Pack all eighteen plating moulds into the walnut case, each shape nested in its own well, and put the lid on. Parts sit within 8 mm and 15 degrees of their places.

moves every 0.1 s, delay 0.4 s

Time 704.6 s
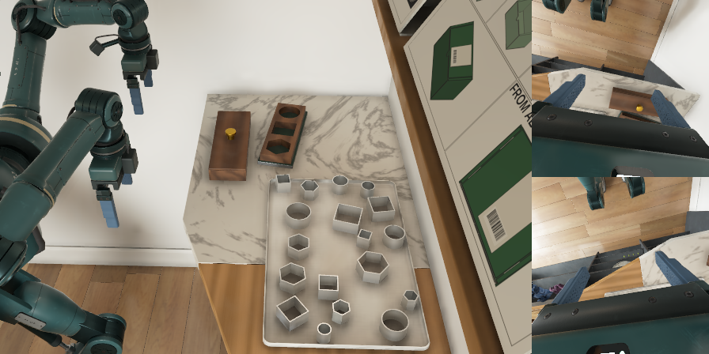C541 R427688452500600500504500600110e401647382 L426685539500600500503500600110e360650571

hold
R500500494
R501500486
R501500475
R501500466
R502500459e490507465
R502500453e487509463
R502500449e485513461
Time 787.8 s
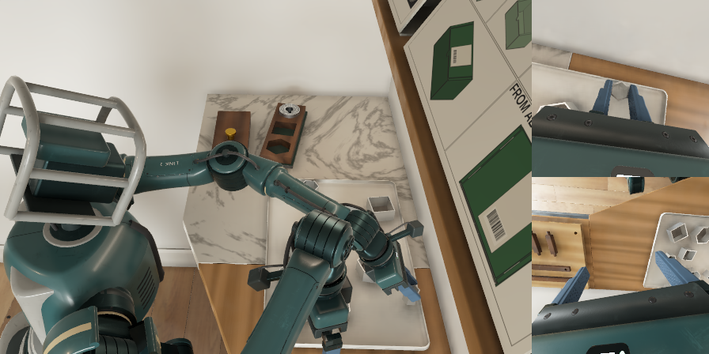C541 R515688376500600500474500597110e477666320 L574731435561579498497500400027e479685481

L472500551500496501500e480486554
L472501551500496500500e477488550
L472501551500496500500e475492547
L473502551500495501500e473496544
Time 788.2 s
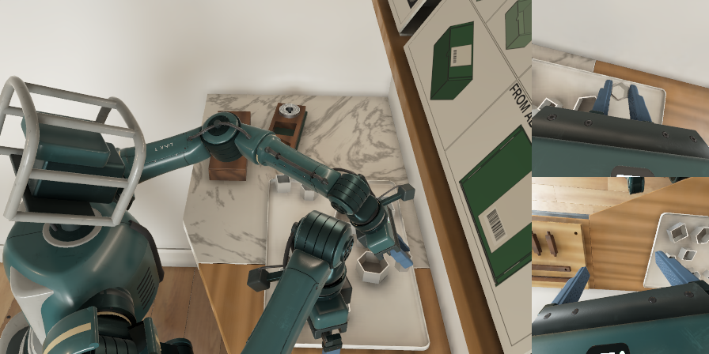C541 R515688376500600500474500597110e477666320 L567719450562579500500500400027e474676501

L473502551500495501500e471498541
L473502550500496501500e469500538
L473501551500496501500e466502537
L473500551500496500500e466504534
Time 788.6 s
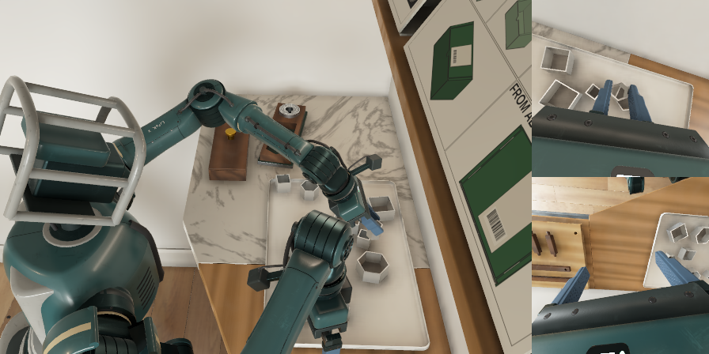C541 R515688376500600500474500597110e477666320 L555719472562578504506500400027e463672522

L473501551500496500500e464506532
L473501551500496501500e463507529
L473500550500496501500e463509525
L473500549500496500500e462511523
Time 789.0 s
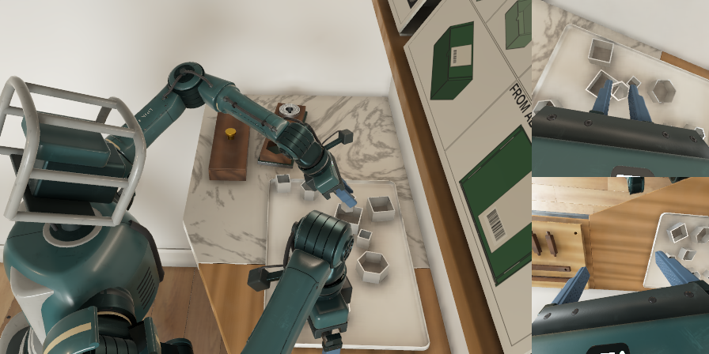C541 R515688376500600500474500597110e477666320 L544719494561579508513500401027e449673538

L474500550500496500500e462512520
L474500550500496500500
L473500550500496500500
L473500550501496500500
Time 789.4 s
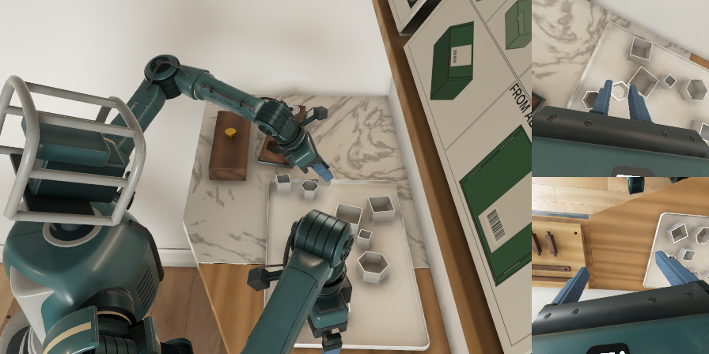C541 R515688376500600500474500597110e477666320 L532719516560579511518500402027e432677550

L474500551501496500500
L475500549500496500500
L476502545500496500500e472512504
L481509536500496500500
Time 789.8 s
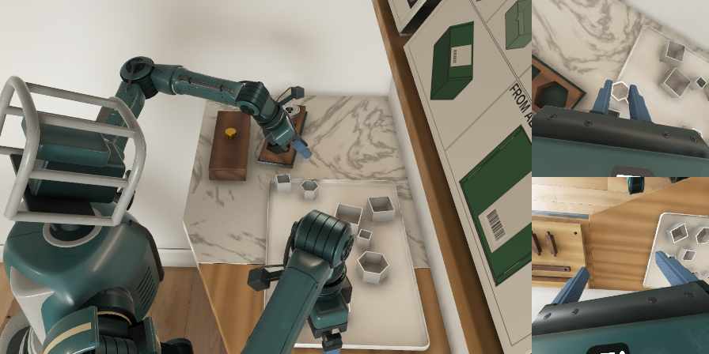C541 R515688376500600500474500597110e477666320 L521719538560579514524499403027e416684557

L487516525
L493519513
L498515505
L500508500
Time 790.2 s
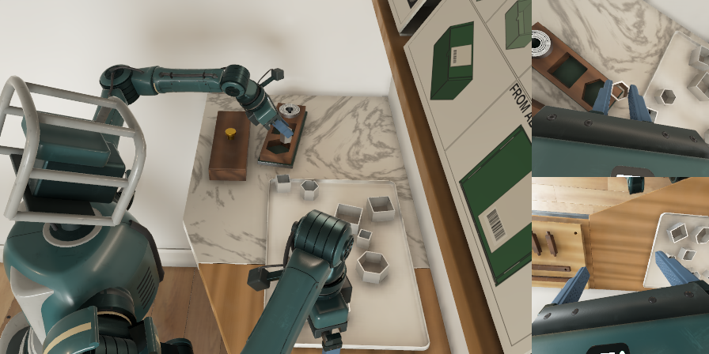C541 R514688376500600500474500597110e477666320 L510720559559579518530500404027e404690560

hold
hold
L500500500
hold
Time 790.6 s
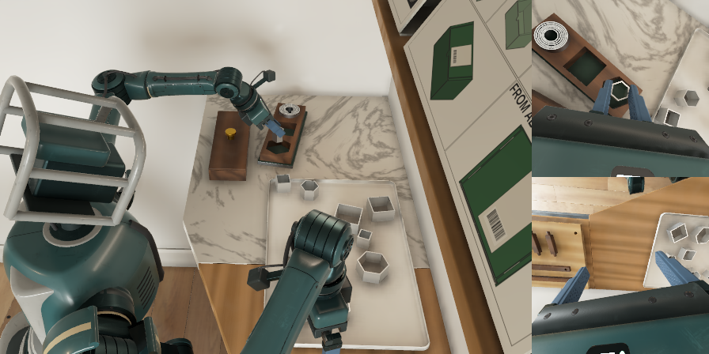C541 R515688376500600500474500597110e477666320 L508727564559579519531500405027e401693560

hold
hold
hold
L501500500
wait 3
L500507500500499500500
L500514501
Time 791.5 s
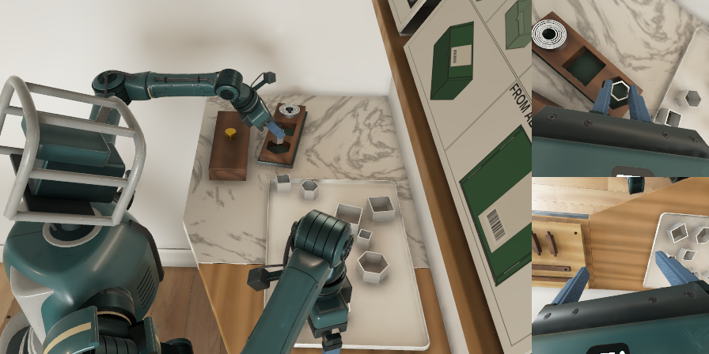C541 R515688376500600500474500597110e477666320 L508727564559579519531500405027e401693560

L500517501
L500515501
L500513500
L500511500
L500508500
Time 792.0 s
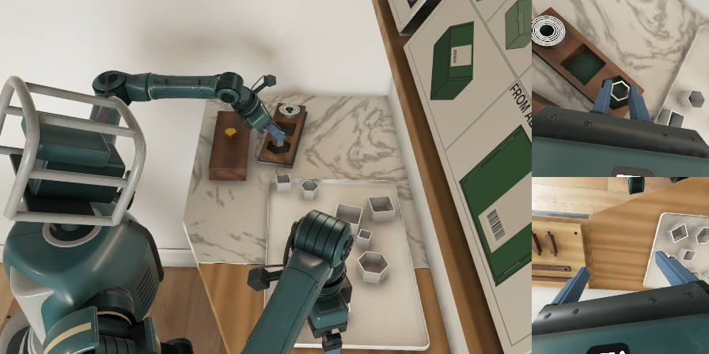C541 R515688376500600500474500597110e477666320 L508731564558579519531500405027e401694560

L500505500
L500503500
hold
hold
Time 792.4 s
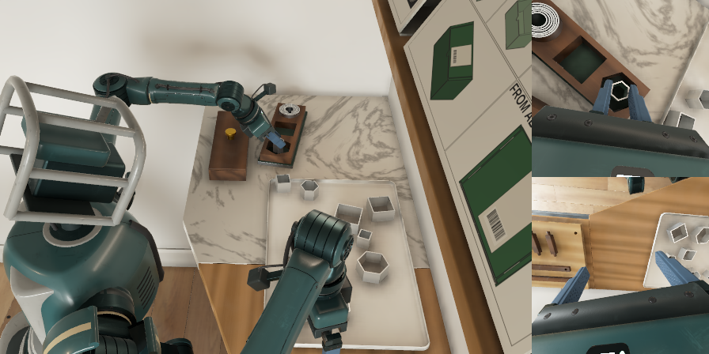C541 R515688376500600500474500597110e477666320 L508737564558579519532500405027e401695560

hold
L500500500500500500510
L500500500500500500508
hold
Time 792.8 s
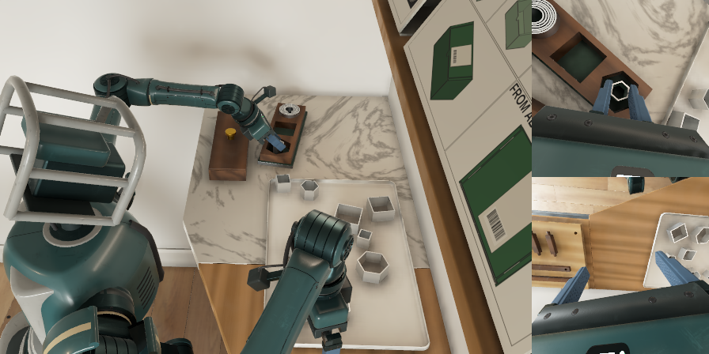C541 R515688376500600500474500597110e477666320 L508738564558579519531500405027e401695560

hold
L500494500
L500482500
L502476490500502501509
L506478473500505501500
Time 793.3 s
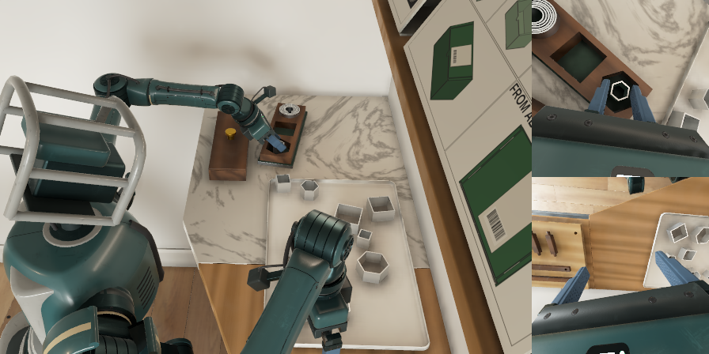C541 R515688376500600500474500597110e477666320 L508738564558579519531500405035e401695560

L510486459501507501500e514486498
L512494451501508502500
L512499447500509502500
L512501446500510502500
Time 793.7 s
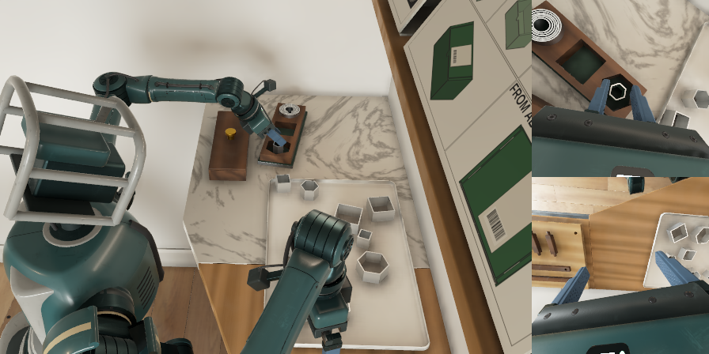C541 R514688376500600500474500597110e477666320 L509730561558579518530500404039e403693560

L512501447500510502500
L513500446500510501500e529485492
L512501446499510501500e530484490
L512500446499509502500e532485488
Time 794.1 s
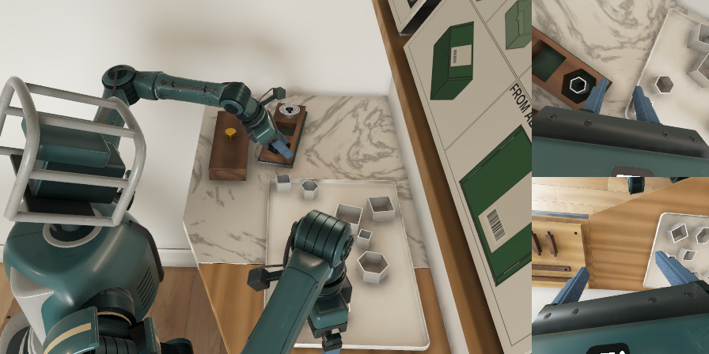C541 R515688376500600500474500597110e477666320 L514728539558580511517501402044e412687559

L512501447500509502500e534487485
L512500446500510502500e535489483
L512500447500510501500e534489481
L512500447500510501500e534489478
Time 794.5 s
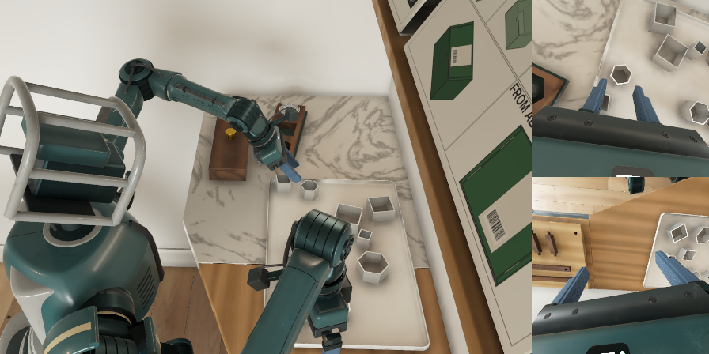C541 R515688376500600500474500597110e477666320 L519728516558582503503502400044e426680554

L512500447500510502500e534490475
L512500447500509502500e534492473
L512500447500509501500e533495471
L512500446500510501500e531496469
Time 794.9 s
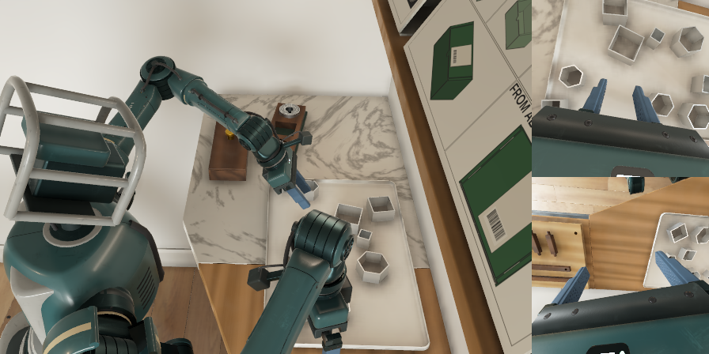C541 R514688376500600500474500597110e477666320 L524728492555583495488502401044e441675545

L512500447500510501500e530498467
L512499447499509501500e528499466
L512500447499509501500e527502464
L512500447500510501500e525504462
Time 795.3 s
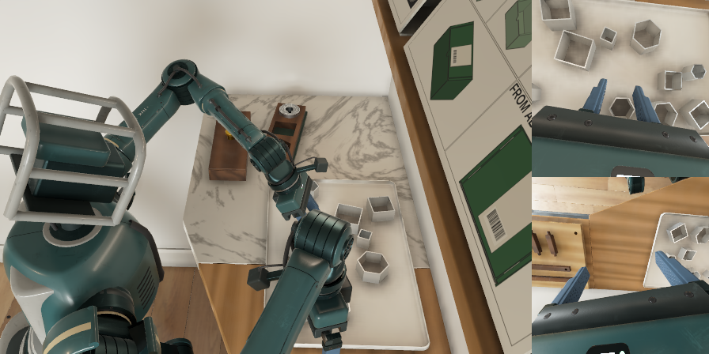C541 R515688376500600500474500597110e477666320 L529728469552585488474502403044e455673532

L511502450500509501500e522505463
L510505456500508501500e519507465
L508509467500506501500e514509474
L504514480500504500500e509509484
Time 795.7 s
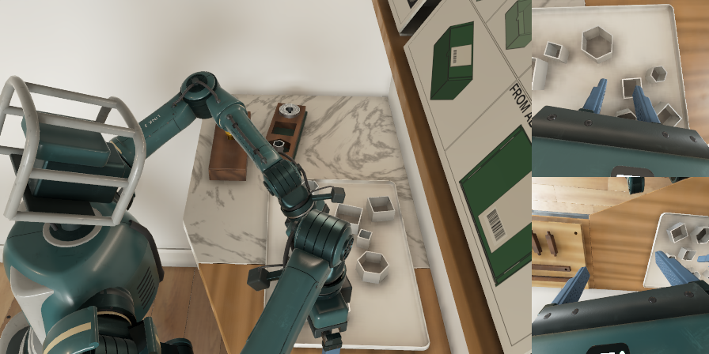C541 R515688376500600500474500597110e477666320 L534728445548586481461501408044e467673516

L502512491
hold
L500501500499500500500
L500500501
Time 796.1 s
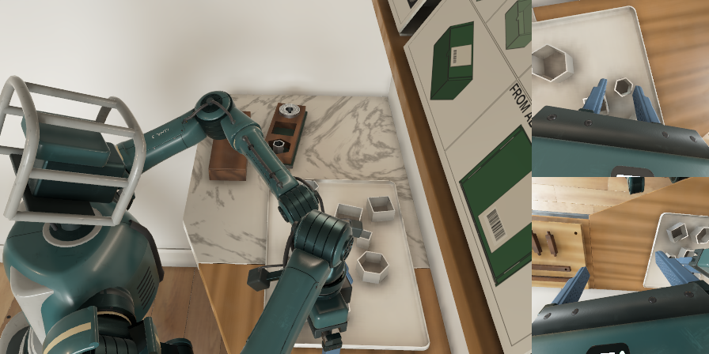C541 R515688376500600500474500597110e477666320 L537731428543587476451501413044e473676504

hold
L500504500
L500510501
L500514501
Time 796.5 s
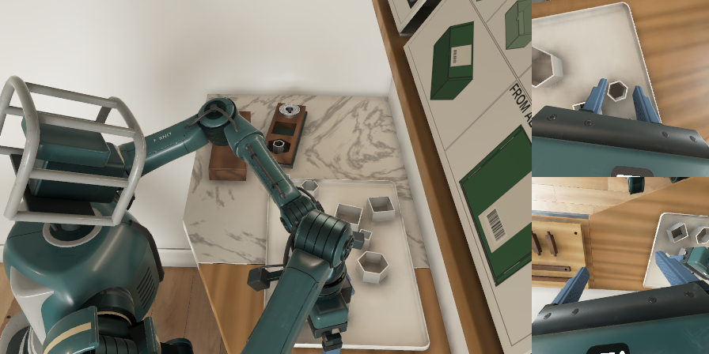C541 R515688376500600500474500597110e477666320 L537734427543587475450500413044e474677504

L500512501
L500508500
hold
hold
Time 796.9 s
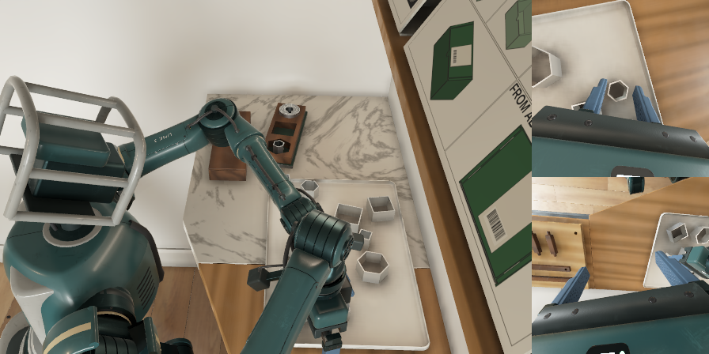C541 R515688376500600500474500597110e477666320 L538737427544587475450500413044e474679504

L500500500500500501481
hold
L500500500500500500500
hold
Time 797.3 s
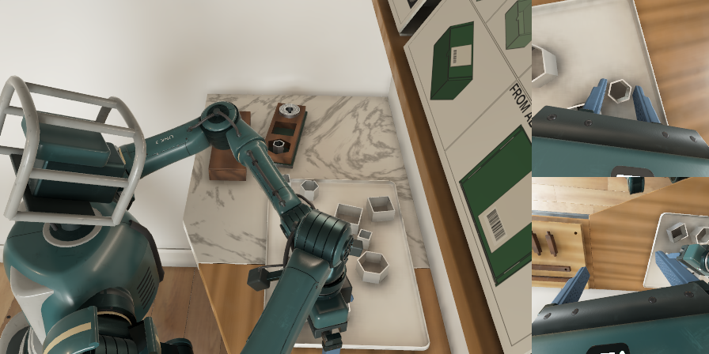C541 R515688376500600500474500597110e477666320 L538739427544587475450500413044e474680504

L500498500
L500486500
L500471501
L499459505500499500500e492480502
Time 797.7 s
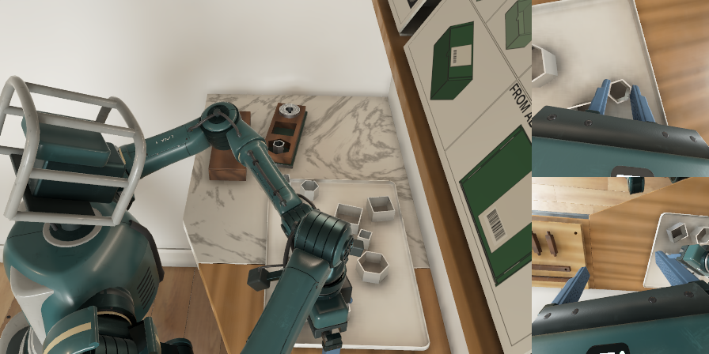C541 R515688376500600500474500597110e477666320 L538739427543587475450500413033e474680504

L498456512500498500500e489477506
L494468528500495500500
L490485544500492500500
L489495552500491500500
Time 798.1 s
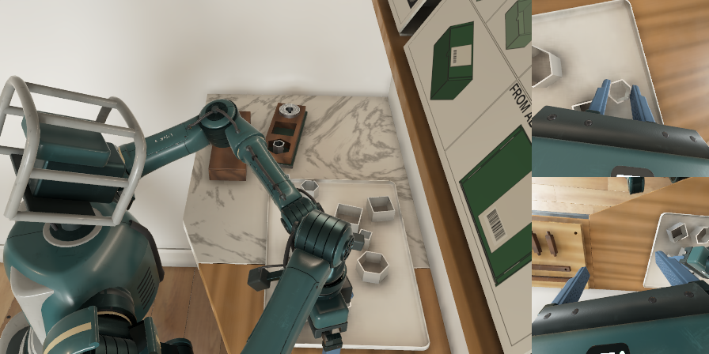C541 R515688376500600500474500597110e477666320 L537731427543587475450500413033e473675504

L488499553500491501500e476496537
L488501553501491501500e474496535
L488501552501491500500e474499533
L488500553500490500500e472502533
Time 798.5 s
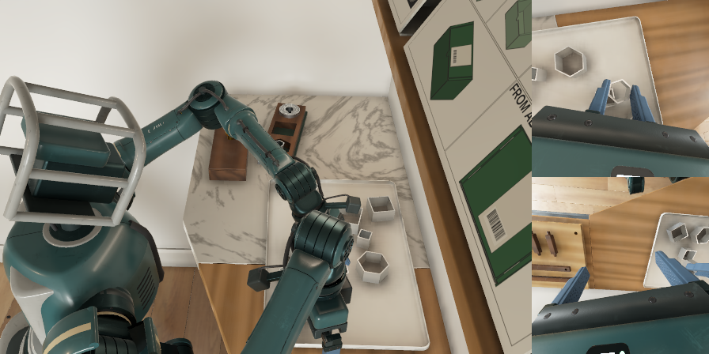C541 R515688376500600500474500597110e477666320 L535720442546586479458500409033e465671517

L488500553500490501500e471504531
L488500553500491501500e471506528
L488500553501491500500e470507526
L488500553501490500500e470508524
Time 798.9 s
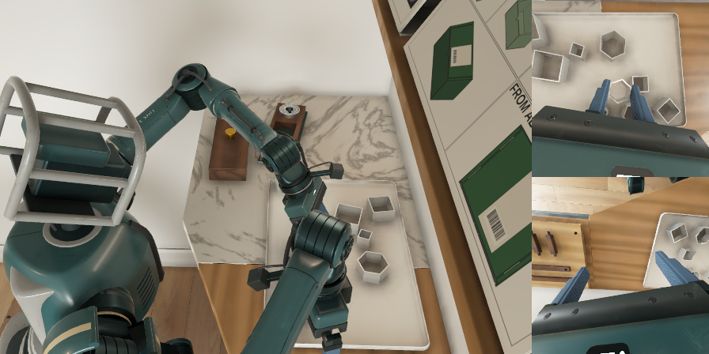C541 R515688376500600500474500597110e477666320 L530720465548586486471500404033e454670532

L489500552500490500500e470508521
L489500552500491500500e470509519
L488500553500491500500e469510518
L488500553500491500500
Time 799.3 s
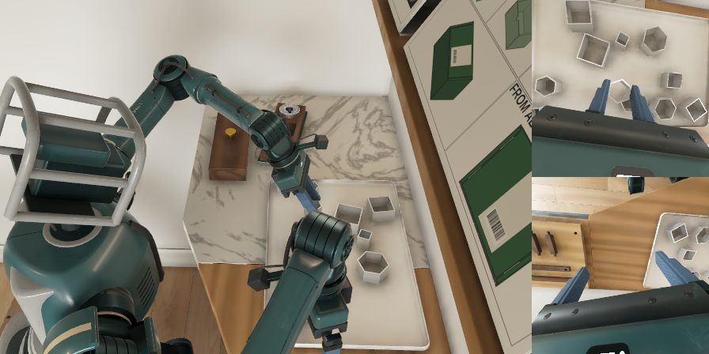C541 R515688376500600500474500597110e477666320 L525719488549587493485500401033e441673545

L488500553501490500500
L488500553501490501500
L488500552500491501500
L489500551500491500500e477509507
